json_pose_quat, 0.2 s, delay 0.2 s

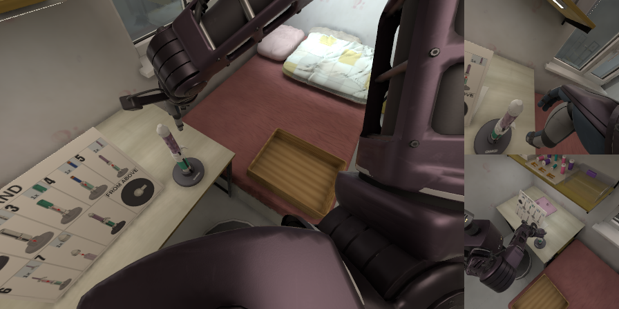R 409 67 1070, -4 12 -99, 97 26 -1, 46, tips 12 10 104, 20 69 105, 6 69 105, -8 33 56, -18 33 51. Base. Camera 116 -15 1360, 49 -10 -87, -20 -98 0
{"arm": {"position": [0.409, 0.067, 1.070], "rotation": [0.053, -0.607, -0.792, -0.035], "gripper": 0.046, "thumb": [0.012, 0.010, 0.104], "index": [0.020, 0.069, 0.105], "middle": [0.006, 0.069, 0.105], "ring": [-0.008, 0.033, 0.056], "little": [-0.018, 0.033, 0.051]}, "base": [0.000, 0.000, 0.000]}

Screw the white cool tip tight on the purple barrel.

{"arm": {"position": [0.448, 0.075, 1.044], "rotation": [0.042, -0.411, -0.911, -0.014]}}
